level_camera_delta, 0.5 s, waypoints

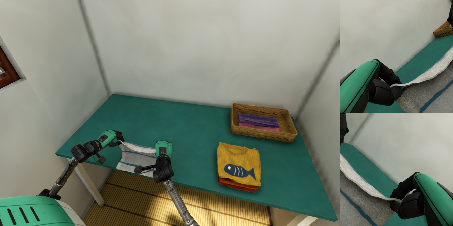R -70 685 557, -2 82 57, -4 -57 82, 0, tips 15 39 124, 22 54 126, 4 54 125, -13 48 122, -28 51 109. L -288 682 622, 32 82 48, -45 58 -68, 0, tips 15 -40 123, 21 -54 125, 4 -53 125, -12 -48 122, -28 -50 110. Base. Camera 1651, -2 62 78, 100 4 0

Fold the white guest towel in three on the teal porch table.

R496457488504500500500t502515494i499491496m500495498r500501500l500500500 L495457486503500499500t502487495i500510497m500503499r500499500l500499500 B501500500
